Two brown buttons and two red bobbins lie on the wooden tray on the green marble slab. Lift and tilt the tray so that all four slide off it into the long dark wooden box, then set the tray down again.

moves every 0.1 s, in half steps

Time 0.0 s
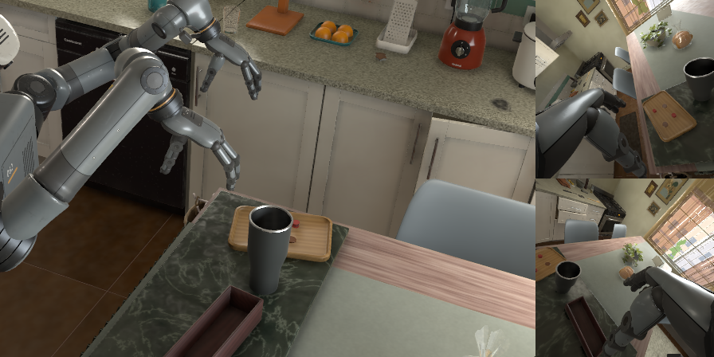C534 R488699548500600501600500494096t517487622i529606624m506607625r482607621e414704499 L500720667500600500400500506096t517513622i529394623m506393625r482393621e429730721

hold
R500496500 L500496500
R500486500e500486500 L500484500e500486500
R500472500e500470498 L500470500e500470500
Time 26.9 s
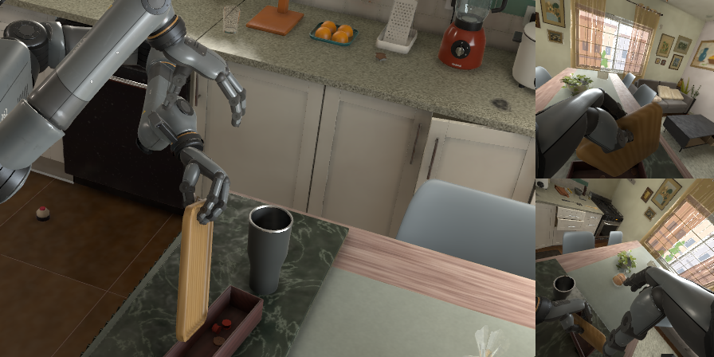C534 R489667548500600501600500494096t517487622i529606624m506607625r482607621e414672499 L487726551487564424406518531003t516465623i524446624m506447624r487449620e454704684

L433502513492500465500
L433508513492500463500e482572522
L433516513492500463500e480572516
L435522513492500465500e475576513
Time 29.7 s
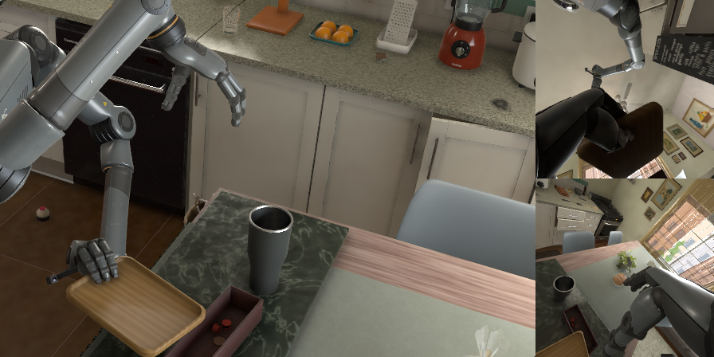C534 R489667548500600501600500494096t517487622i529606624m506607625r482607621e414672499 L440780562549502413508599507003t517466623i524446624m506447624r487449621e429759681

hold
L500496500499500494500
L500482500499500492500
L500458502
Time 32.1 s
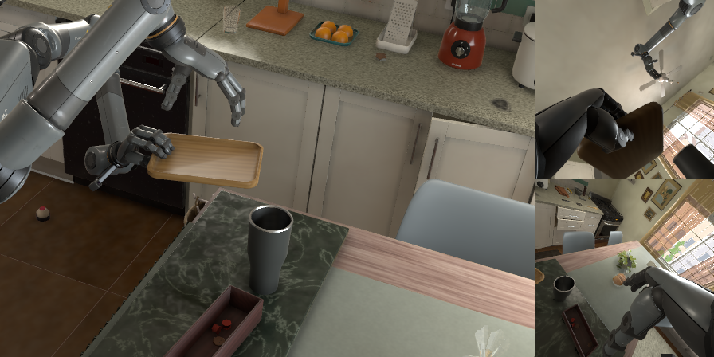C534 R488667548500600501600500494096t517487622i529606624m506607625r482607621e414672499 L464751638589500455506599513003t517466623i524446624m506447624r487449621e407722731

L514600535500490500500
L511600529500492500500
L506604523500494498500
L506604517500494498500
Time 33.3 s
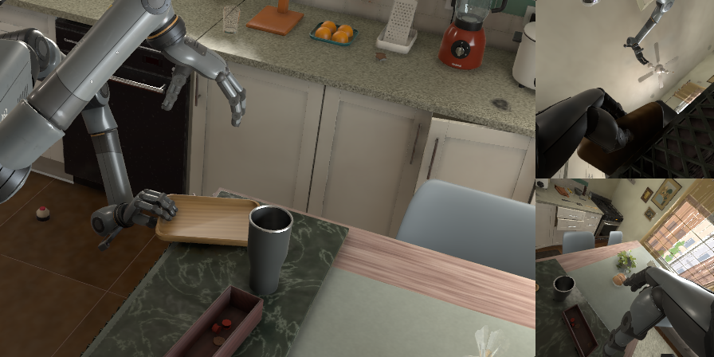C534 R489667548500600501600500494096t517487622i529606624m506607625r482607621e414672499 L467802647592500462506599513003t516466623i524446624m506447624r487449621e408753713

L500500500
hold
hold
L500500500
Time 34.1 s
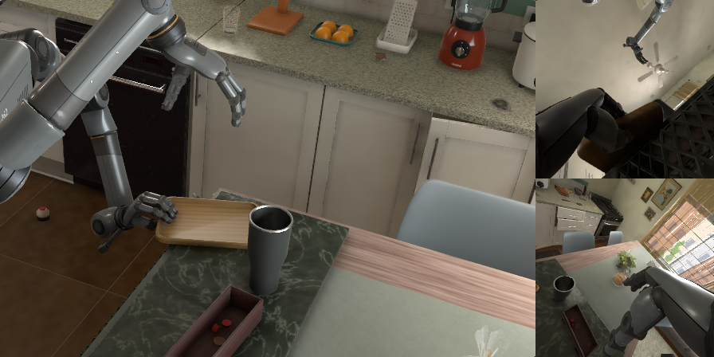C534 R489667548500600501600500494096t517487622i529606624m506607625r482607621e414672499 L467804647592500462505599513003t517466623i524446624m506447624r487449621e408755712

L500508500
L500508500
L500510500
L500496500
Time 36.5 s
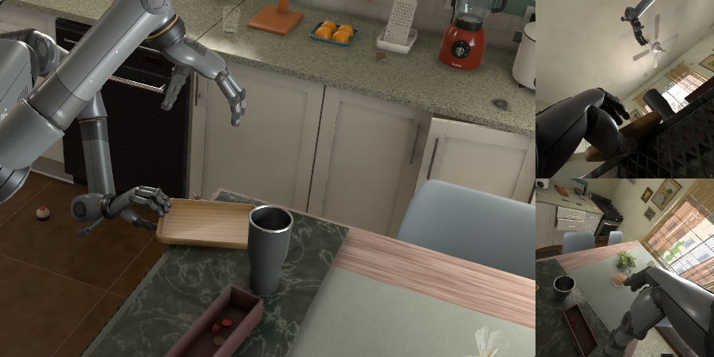C534 R488667548500600501600500494096t517487622i529606624m506607625r482607621e414672499 L461802646589528464475596511036t517480623i526427624m506427624r485427621e403747721

L486480499511500527500
L494474499511500527500
L502472500511500527500
L512472501511500525500
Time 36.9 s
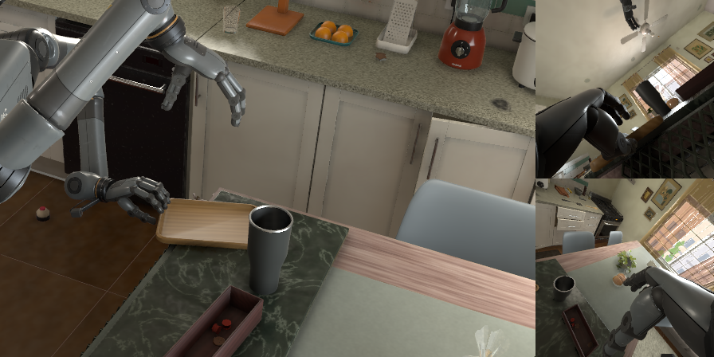C534 R488667548500600501600500494096t517487622i529606624m506607625r482607621e414672499 L460798647581549467455587519036t517480623i526427624m506427624r485427621e401736728

L522474500510500521500
L534484498505500514500
L542496500503500508500
L546502499
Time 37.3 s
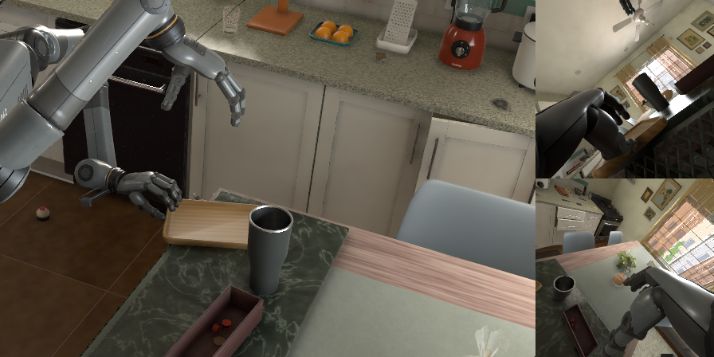C534 R488667548500600501600500494096t517487622i529606624m506607625r482607621e414672499 L467796646576558470447581523036t517480623i526427624m506427624r485427621e403729731

L546502499
L544500499
L540500500e521500492
L540498500
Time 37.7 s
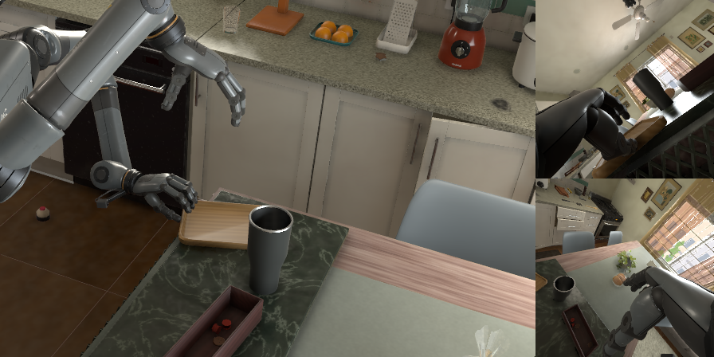C534 R488667548500600501600500494096t517487622i529606624m506607625r482607621e414672499 L476796646576558469447582523036t517480623i526427624m506427624r485427621e406730729

L540498500
L532498499
L520500500
hold
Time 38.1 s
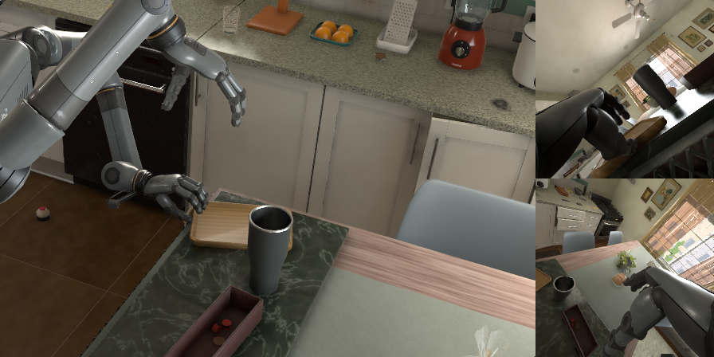C534 R489667548500600501600500494096t517487622i529606624m506607625r482607621e414672499 L483796646576558469447582523036t517480623i526427624m506427624r485427621e409730728

L502500500t499499500
L500500500t499500500
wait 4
L500502500
Lt501500500
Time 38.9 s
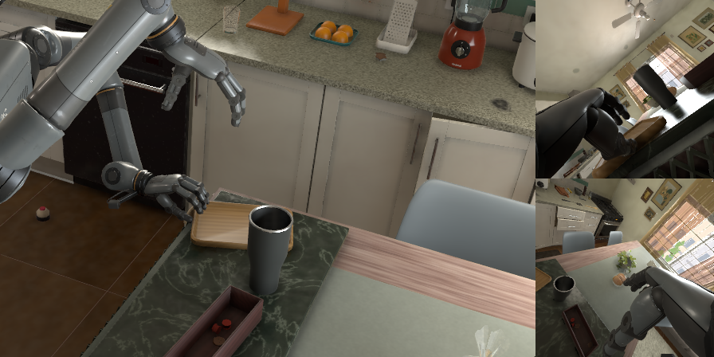C534 R488667548500600501600500494096t517487622i529606624m506607625r482607621e414672499 L483796646576558470447582523036t516480623i526427624m506427624r485427621e409730728

hold
hold
L494494501t500506500i501494500m500494500r499494500
L484488500t500512500i501489500m500488500r499488500
L474476501i501490500
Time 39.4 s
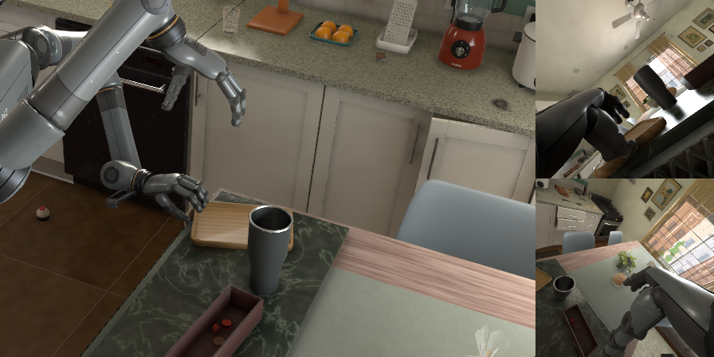C534 R489667548500600501600500494096t517487622i529606624m506607625r482607621e414672499 L482795646576558470447582523043t517483623i526423624m506424624r485424621e408729729

L468462499
L466444500
L468434499
L472428499
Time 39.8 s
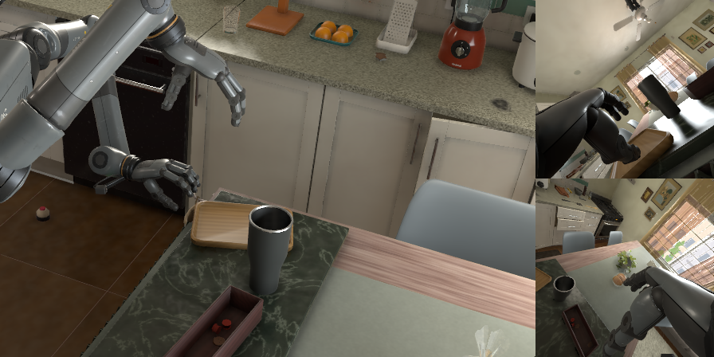C534 R488667548500600501600500494096t517487622i529606624m506607625r482607621e414672499 L474783646576558470447582523059t517491623i527416624m506415624r484415621e404721733

L476428498
L478434498
L478446498
L482464500
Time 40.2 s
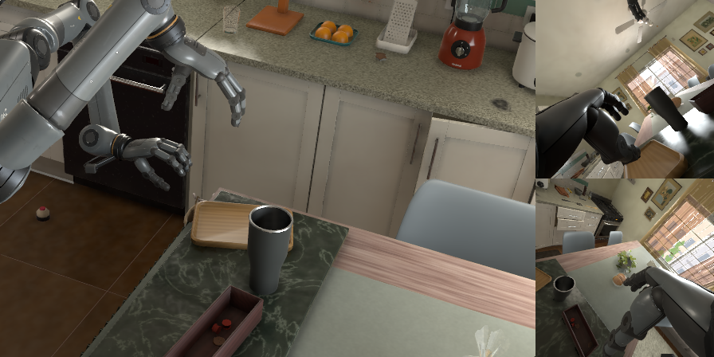C534 R488667548500600501600500494096t517487622i529606624m506607625r482607621e414672499 L469769646576558470447581523059t517491623i527416624m506415624r484415621e399711736

L488480501
L494492501
hold
hold
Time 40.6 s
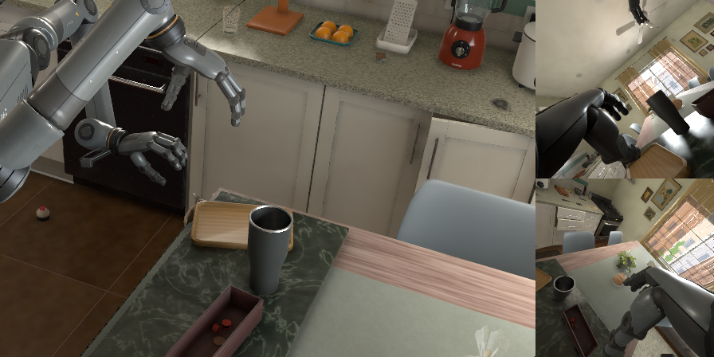C534 R488667548500600501600500494096t517487622i529606624m506607625r482607621e414672499 L467766646576558470447582523059t517491623i527416624m506415624r484415621e398708736

hold
hold
hold
hold
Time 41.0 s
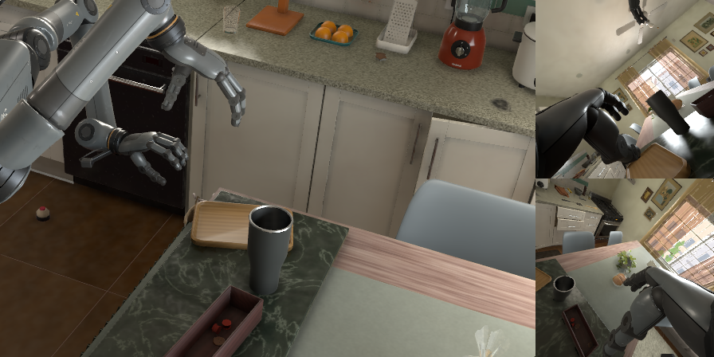C534 R488667548500600501600500494096t517487622i529606624m506607625r482607621e414672499 L467767646576558470447582523059t517491623i527416624m506415624r484415621e398708736

hold
hold
hold
hold
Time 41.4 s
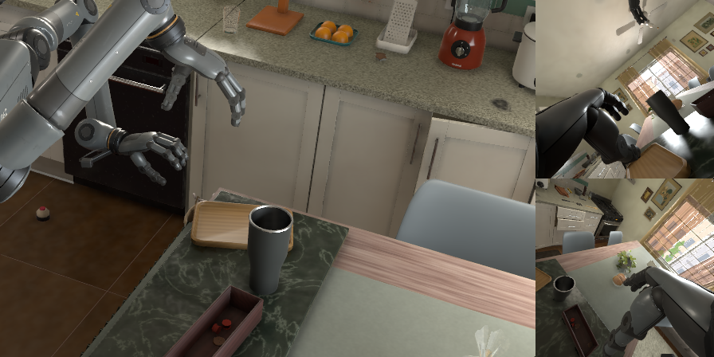C534 R488667548500600501600500494096t517487622i529606624m506607625r482607621e414672499 L467767646576558470447582523059t517491623i527416624m506415624r484415621e398708736

done
